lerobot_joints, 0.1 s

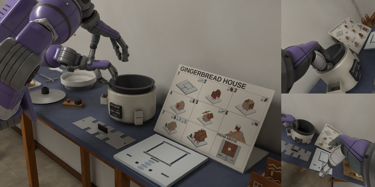R joints 40 129 33 107 -58 78 -145, 406 -264 372, 0 0 -100, 100 0 0, 96, tips 15 -12 123, 21 106 124, 4 106 125, -13 107 122. L joints 126 43 -85 116 41 -51 61, 595 17 169, 43 -24 -87, -76 43 -49, 5, tips 16 -35 124, 22 -55 125, 5 -55 124, -13 -60 121. Torso joints 337. Base. Camera -124 -1178 678, 55 75 -37, 81 -59 1
{"right_j1.pos": 40.2, "right_j2.pos": 129.4, "right_j3.pos": 33.4, "right_j4.pos": 107.5, "right_j5.pos": -58.2, "right_j6.pos": 78.2, "right_j7.pos": -144.8, "right_grip.pos": 100, "right_thumb_x.pos": 14.9, "right_thumb_y.pos": -12.0, "right_thumb_z.pos": 123.1, "right_index_x.pos": 21.1, "right_index_y.pos": 105.6, "right_index_z.pos": 124.2, "right_middle_x.pos": 3.9, "right_middle_y.pos": 106.3, "right_middle_z.pos": 125.3, "right_ring_x.pos": -12.5, "right_ring_y.pos": 106.7, "right_ring_z.pos": 121.6, "left_j1.pos": 126.1, "left_j2.pos": 43.5, "left_j3.pos": -85.2, "left_j4.pos": 116.0, "left_j5.pos": 41.4, "left_j6.pos": -51.4, "left_j7.pos": 61.0, "left_grip.pos": 5, "left_thumb_x.pos": 16.3, "left_thumb_y.pos": -35.4, "left_thumb_z.pos": 123.7, "left_index_x.pos": 21.9, "left_index_y.pos": -55.4, "left_index_z.pos": 125.5, "left_middle_x.pos": 5.2, "left_middle_y.pos": -54.6, "left_middle_z.pos": 124.3, "left_ring_x.pos": -12.7, "left_ring_y.pos": -59.5, "left_ring_z.pos": 121.0, "t1.pos": 337.2, "forward.pos": 0.0, "left.pos": 0.0, "turn_left.pos": 0.0}

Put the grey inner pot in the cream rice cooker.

{"right_j1.pos": 40.2, "right_j2.pos": 129.4, "right_j3.pos": 33.4, "right_j4.pos": 107.5, "right_j5.pos": -58.2, "right_j6.pos": 78.2, "right_j7.pos": -144.8, "right_grip.pos": 100, "right_thumb_x.pos": 14.9, "right_thumb_y.pos": -12.0, "right_thumb_z.pos": 123.1, "right_index_x.pos": 21.1, "right_index_y.pos": 105.6, "right_index_z.pos": 124.2, "right_middle_x.pos": 3.9, "right_middle_y.pos": 106.3, "right_middle_z.pos": 125.3, "right_ring_x.pos": -12.6, "right_ring_y.pos": 106.7, "right_ring_z.pos": 121.6, "left_j1.pos": 126.3, "left_j2.pos": 43.5, "left_j3.pos": -85.1, "left_j4.pos": 115.9, "left_j5.pos": 41.8, "left_j6.pos": -51.5, "left_j7.pos": 60.8, "left_grip.pos": 23, "left_thumb_x.pos": 15.3, "left_thumb_y.pos": -24.5, "left_thumb_z.pos": 123.7, "left_index_x.pos": 21.9, "left_index_y.pos": -68.4, "left_index_z.pos": 125.5, "left_middle_x.pos": 5.2, "left_middle_y.pos": -65.7, "left_middle_z.pos": 125.3, "left_ring_x.pos": -12.7, "left_ring_y.pos": -70.5, "left_ring_z.pos": 121.0, "t1.pos": 337.2, "forward.pos": 0.0, "left.pos": 0.0, "turn_left.pos": 0.0}
